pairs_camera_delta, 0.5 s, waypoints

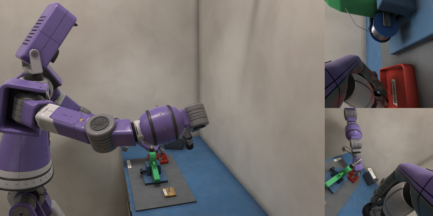R 98 121 1143, 22 74 63, -34 -54 76, 5, tips 16 36 125, 24 56 125, 7 56 126, -10 43 57. L -18 247 1656, 42 49 76, -83 -13 54, 0, tips 16 -39 125, 24 -53 125, 6 -55 126, -10 -41 60. Base. Camera 771, -4 -95 -29

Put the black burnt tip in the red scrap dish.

R: position x=+0 y=+0 z=+0 rotation rx=-0.4 ry=-0.4 rz=-0.1 grip=-5 thumb thumb_x=-1 thumb_y=+8 thumb_z=-2 index index_x=-1 index_y=-2 index_z=-1 middle middle_x=-1 middle_y=-5 middle_z=-2 ring ring_x=+0 ring_y=+0 ring_z=+0 | L: position x=+1 y=+12 z=+4 rotation rx=+0.0 ry=+0.0 rz=-0.1 thumb thumb_x=+0 thumb_y=+1 thumb_z=-1 index index_x=+0 index_y=-4 index_z=+0 middle middle_x=+0 middle_y=-3 middle_z=-1 ring ring_x=+0 ring_y=+1 ring_z=+3 | base forward=+0 left=+0 turn_left=+0.0
